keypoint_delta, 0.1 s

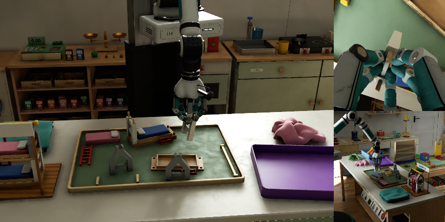R 76 590 1168, 0 100 -1, -95 0 32, 12, tips 0 -17 145, 14 -2 143, 6 9 142, -7 13 143, -16 -6 145. Base. Camera 703, 0 43 90, 100 0 0

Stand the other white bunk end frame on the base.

R461490545489500506511500496t500508496i496492499m499497498r496495499l509507494 B500500500
